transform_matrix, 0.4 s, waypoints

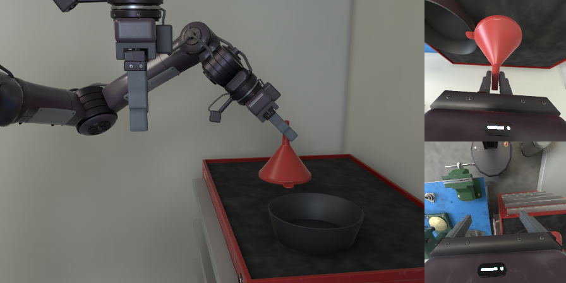R 375 18 288, 0 0 -100, 0 100 0, 110. L 683 355 170, 71 -5 -71, 7 100 0, 17. Camera 395 -600 404, 12 96 -25, 99 -12 0
right matrix: -1.000 0.000 -0.002 0.375 0.000 1.000 -0.003 0.018 0.002 -0.003 -1.000 0.288; gripper: 0.110
left matrix: -0.704 0.068 0.707 0.683 0.050 0.998 -0.046 0.355 -0.708 0.003 -0.706 0.170; gripper: 0.017

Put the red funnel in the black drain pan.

right matrix: -1.000 0.000 -0.001 0.376 0.000 1.000 -0.001 0.018 0.001 -0.001 -1.000 0.288
left matrix: -0.687 0.228 0.690 0.705 0.162 0.974 -0.159 0.212 -0.709 0.003 -0.706 0.175; gripper: 0.012
